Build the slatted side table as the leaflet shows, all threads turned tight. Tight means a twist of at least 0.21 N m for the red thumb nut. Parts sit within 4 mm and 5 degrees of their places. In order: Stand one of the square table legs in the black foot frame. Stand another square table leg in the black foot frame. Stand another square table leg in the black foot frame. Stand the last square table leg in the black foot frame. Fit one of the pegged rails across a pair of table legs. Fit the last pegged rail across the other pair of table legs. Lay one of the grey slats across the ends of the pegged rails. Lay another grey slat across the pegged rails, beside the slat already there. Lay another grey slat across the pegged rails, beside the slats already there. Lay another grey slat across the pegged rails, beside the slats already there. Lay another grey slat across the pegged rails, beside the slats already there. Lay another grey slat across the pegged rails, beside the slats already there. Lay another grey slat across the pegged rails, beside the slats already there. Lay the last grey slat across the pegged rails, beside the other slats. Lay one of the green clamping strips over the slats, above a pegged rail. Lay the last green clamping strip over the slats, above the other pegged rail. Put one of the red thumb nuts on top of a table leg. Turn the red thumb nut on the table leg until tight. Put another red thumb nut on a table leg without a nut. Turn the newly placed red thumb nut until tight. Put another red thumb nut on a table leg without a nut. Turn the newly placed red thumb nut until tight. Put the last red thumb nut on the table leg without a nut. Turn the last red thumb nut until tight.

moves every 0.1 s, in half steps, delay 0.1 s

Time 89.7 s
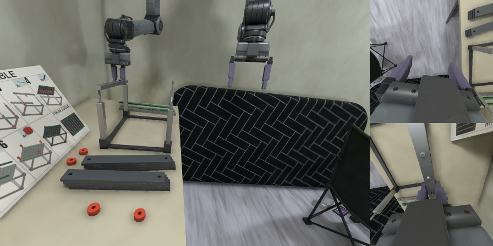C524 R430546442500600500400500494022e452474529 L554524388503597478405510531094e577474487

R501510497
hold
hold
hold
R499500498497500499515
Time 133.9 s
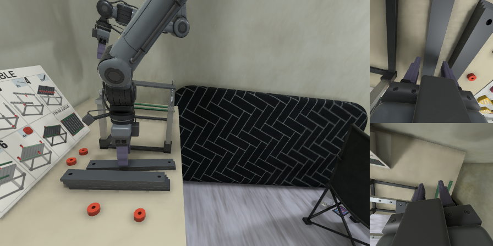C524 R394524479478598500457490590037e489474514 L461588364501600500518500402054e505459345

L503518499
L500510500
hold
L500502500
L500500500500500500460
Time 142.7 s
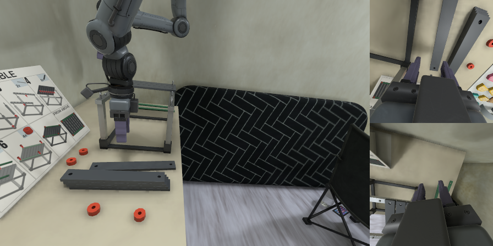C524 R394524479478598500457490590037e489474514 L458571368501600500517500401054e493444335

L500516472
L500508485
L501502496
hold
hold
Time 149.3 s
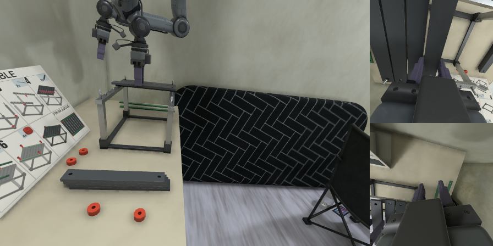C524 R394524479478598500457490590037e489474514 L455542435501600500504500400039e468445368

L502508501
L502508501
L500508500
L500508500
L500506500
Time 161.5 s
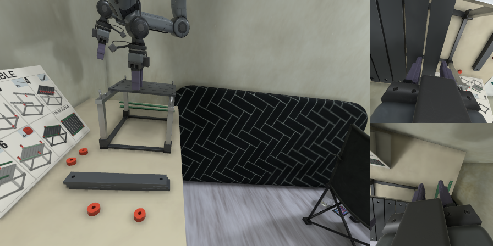C524 R394524479478598500457490590037e489474514 L455543423500600500505500400048e470442358

L498490439
L497496419
L496508406500498500500
L496522402
L497534400
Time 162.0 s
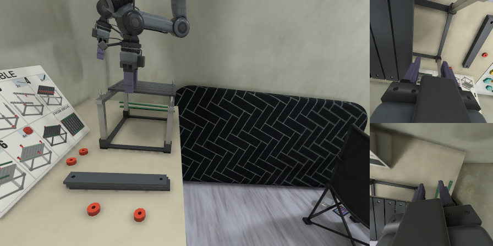C524 R394524479478598500457490590037e489474514 L454542403500600500506500400054e476437344

L497542400
L497546400500498500500e532488463
L496548402
L494548401
L497548400500498500500
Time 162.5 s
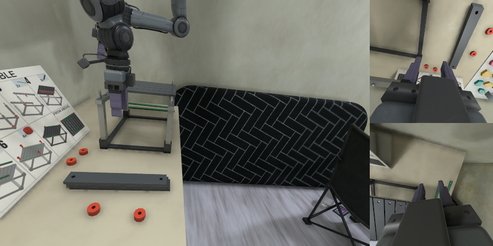C524 R394524479478598500457490590037e489474514 L453555375500600500506500400054e485434332

L496548402
L497546404
L498540413
L497534426500498500500
L496526449
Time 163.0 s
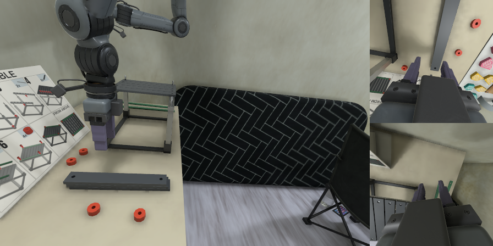C524 R394524479478598500457490590037e489474514 L452567349500600500507500400054e491436330

L497516469
L500508485
hold
hold
hold
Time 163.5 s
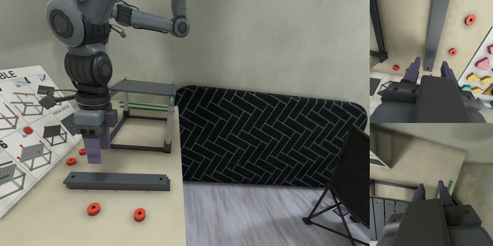C524 R394524479478598500457490590037e489474514 L452570343500600500508500400054e491438331

hold
L503510499
L506522500
L514540503
L516556502
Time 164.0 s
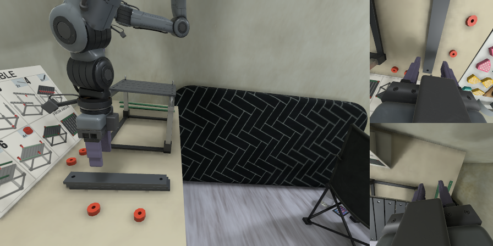C524 R394524479478598500457490590037e489474514 L453573343500600500508500400054e491439332

L516560502
L512556503
L508544501
L504532501
L500518500
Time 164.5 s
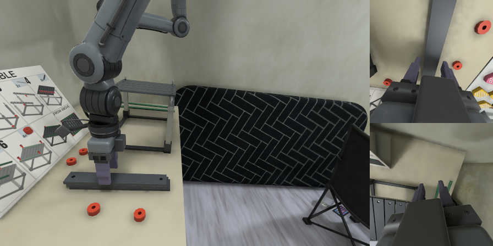C524 R394524479478598500457490590037e489474514 L456588344500600500508500400054e491451344

L500510500
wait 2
L500500500500500500460
L500500500500500500460
L500500500500500500460
hold
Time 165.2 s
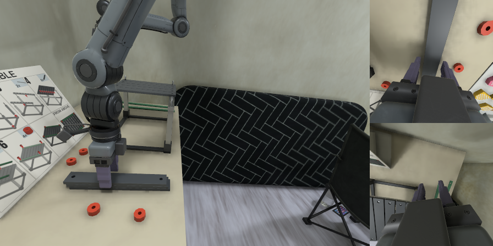C524 R394524479478598500457490590037e489474514 L457590344500600500508500400054e491453348

hold
L500500500500500500460
L500500500500500500490
L500500500500500500490
L500500500500500500490
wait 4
L500496500
L499488502
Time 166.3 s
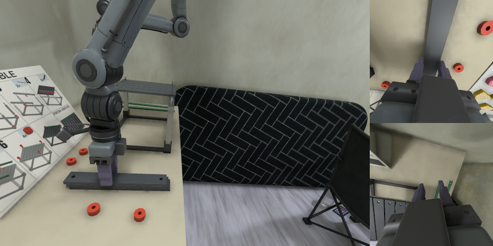C524 R394524479478598500457490590037e489474514 L457590344500600500508500400039e491453348

L500474506
L499458514
L500442528
L500428539
L501420548e500446451
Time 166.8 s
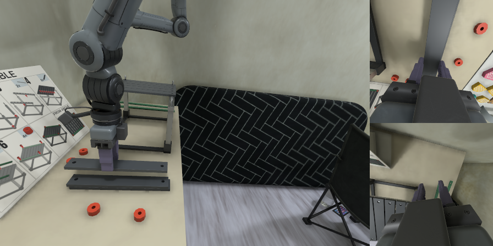C524 R394524479478598500457490590037e489474514 L456579349500600500508500400039e492445337

L500414556e497448458
L500412560501502498500e498454467
L502412561e497460475
L500414560e493462480
L500416560e488468487
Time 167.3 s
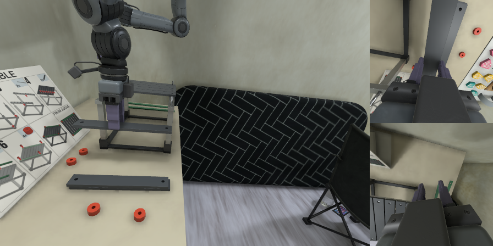C524 R394524479478598500457490590037e489474514 L456554364500600500507500400039e492432326

L499420562500502500500e483472495
L499426568
L500444577
L499462585
L499482594501502498500
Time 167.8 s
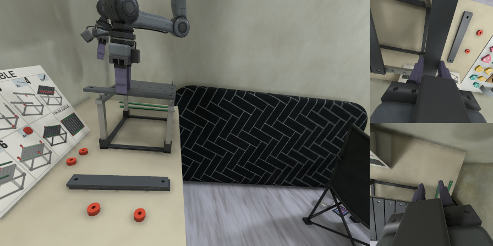C524 R394524479478598500457490590037e489474514 L456535383500600499506500400039e487426326

L500496599
L501512595
L500522586500502500500
L500526566
L499528545
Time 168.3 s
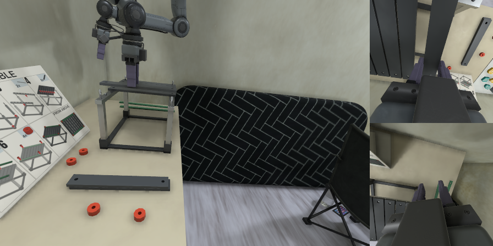C524 R394524479478598500457490590037e489474514 L456537408500600500505500400039e475434343

L499522523
L500514511
hold
hold
hold
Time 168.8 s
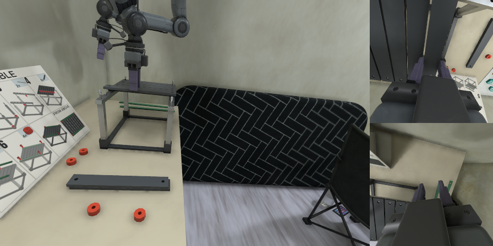C524 R394524479478598500457490590037e489474514 L456541413500600500505500400039e473438349

hold
L500500500
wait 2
L500502500
L500506500
L500508500
L500508500
L500510500
L500510500
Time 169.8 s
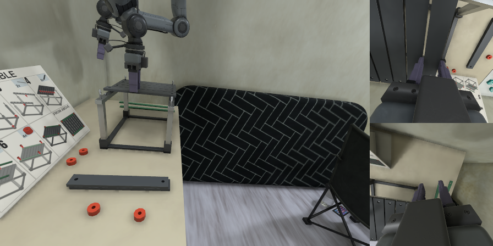C524 R394524479478598500457490590037e489474514 L456543413500600500505500400039e473439349

L500506500
hold
hold
L500500500500498500510
L500500500500498500509
hold
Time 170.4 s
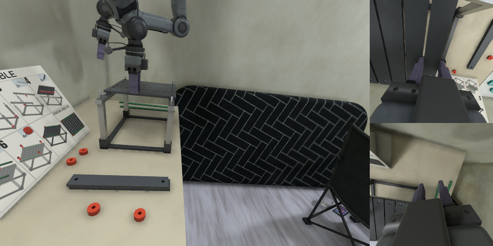C524 R394524479478598500457490590037e489474514 L456545413500600500505500400039e474440350

hold
hold
hold
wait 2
L500496500
L499490497500500500506
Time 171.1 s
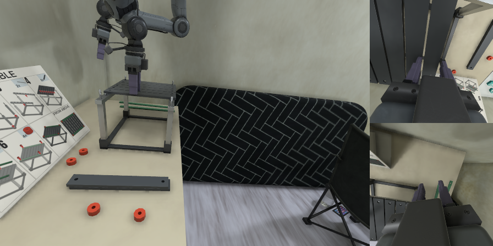C524 R394524479478598500457490590037e489474514 L456545413500600500506500400048e474440350

L499486487e496486488
L499484474
L498486452
L497490432
L497502415
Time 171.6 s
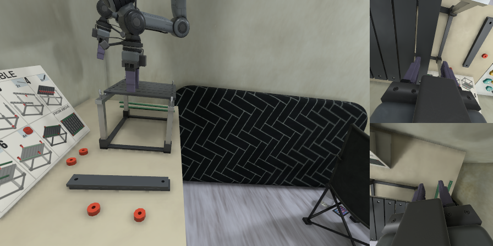C524 R394524479478598500457490590037e489474514 L456541405500600500506500400054e474436344

L498514407
L499528405500498500500
L497538409
L496548412
L497554415
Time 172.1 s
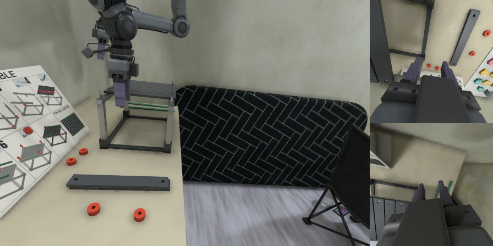C524 R394524479478598500457490590037e489474514 L455548380500600500506500400054e485431331

L499558416500498500500
L497558415
L494556416e510512502
L497556419e503514508
L496548429
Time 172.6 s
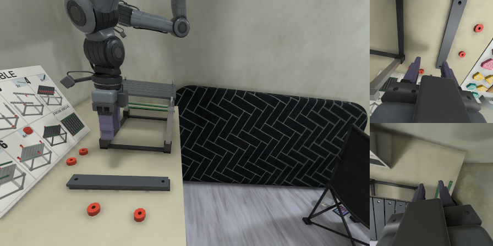C524 R394524479478598500457490590037e489474514 L454564356501600500507500400054e490434329

L497540441499498502500
L500528457
L500518472
L498508488
L499502497
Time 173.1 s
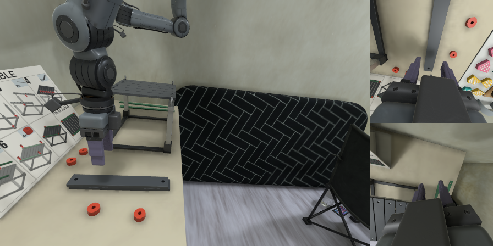C524 R394524479478598500457490590037e489474514 L454572344500600500508500400054e491438331

hold
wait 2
L502510501
L506524500
L514542503
L516556502
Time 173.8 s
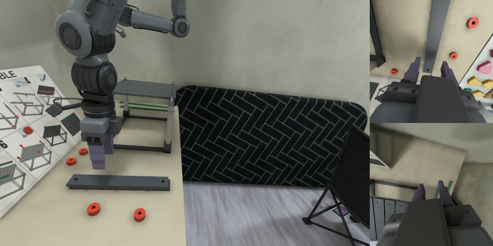C524 R394524479478598500457490590037e489474514 L454576344500600500508500400054e491440333

L516560502
L513556501
L509544499
L504532500
L501520498
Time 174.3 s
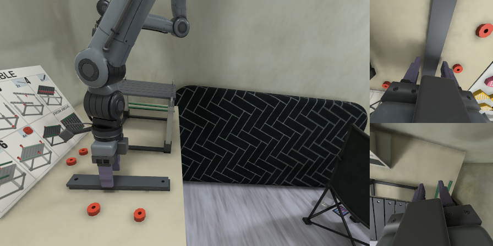C524 R394524479478598500457490590037e489474514 L458590344500600500508500400054e491452346

L500510500
hold
hold
L498500499500500500460
L498500499500500500460
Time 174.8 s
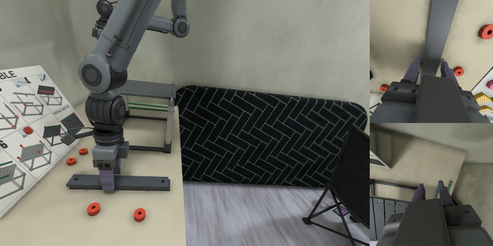C524 R394524479478598500457490590037e489474514 L458592344500600500508500400054e491455350

L500500500500500500460
hold
L501500498500500500460
L500500500500500500490
L500500500500500500490
L500500500500500500490
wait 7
L500494500
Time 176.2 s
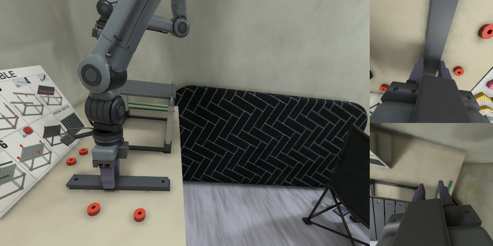C524 R394524479478598500457490590037e489474514 L458592344500600500508500400039e491455350

L499488502
L500474506
L500460515
L499442525
L498430538
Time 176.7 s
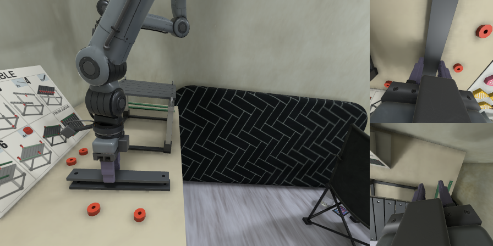C524 R394524479478598500457490590037e489474514 L458587346500600500508500400039e492450342

L499420547
L500414556
L499412558501502498500e494450465
L499414558e491454473
L499414558e491460479
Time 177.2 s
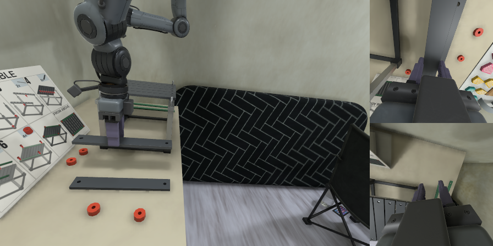C524 R394524479478598500457490590037e489474514 L458564359500600499508500400039e493435328

L500414560
L498416559500502500500
L497422561
L498436570
L499452579501502498500
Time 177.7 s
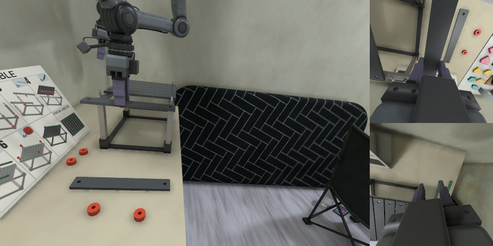C524 R394524479478598500457490590037e489474514 L457541375499600500506500400039e489426324

L499474585
L499492585
L498508577e458524552
L499520558500502500500
L499526534
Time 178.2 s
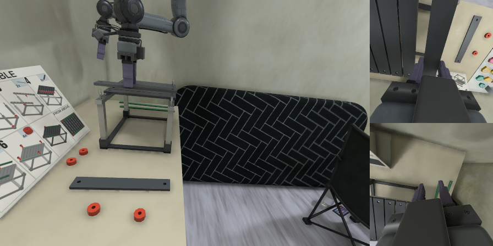C524 R394524479478598500457490590037e489474514 L457535397500600500506500400039e478430335

L500528517
L500522506
L502516501
hold
hold
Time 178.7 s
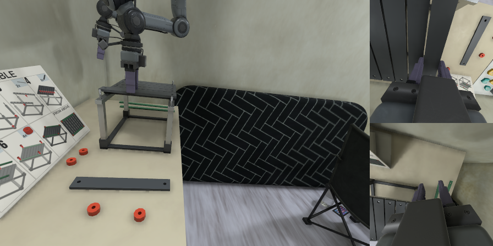C524 R394524479478598500457490590037e489474514 L457541402500600500505500400039e477434341

L498500499
hold
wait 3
L500500500
L500504500
L500508500500498500500
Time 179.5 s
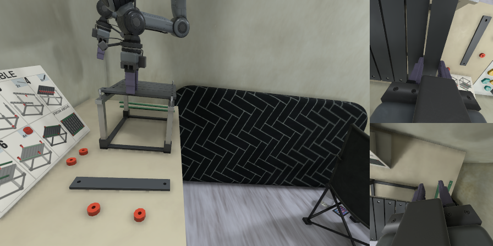C524 R394524479478598500457490590037e489474514 L457542402500600500505500400039e477435341

L502510501
L502508501
L500508500
L500506500
hold
